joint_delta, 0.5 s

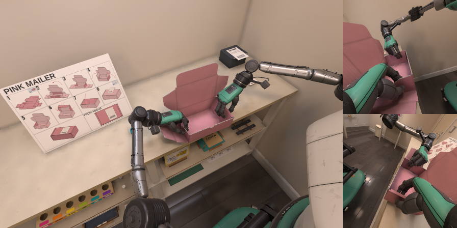R joints 102 61 -93 92 124 -69 -52, 515 -212 48, -19 4 -98, 22 98 0, 14, tips 15 41 123, 24 69 124, 6 71 123, -10 42 59, -21 41 53. L joints 76 18 -52 58 109 -86 -55, 559 2 41, -36 -28 -89, -2 95 -30, 0, tips 15 -40 123, 23 -52 125, 7 -52 124, -10 -43 56, -22 -42 51. Torso joints 149. Base. Camera 226 261 678, 54 -33 -77, -57 -82 -5

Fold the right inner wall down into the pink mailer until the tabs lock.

R506397470391478401573487t503523489i499492499m499494499r500500499l500500499 L503494499487500498496501t503480492i497515493m498516490r500500500l500500500 T499 B500500500
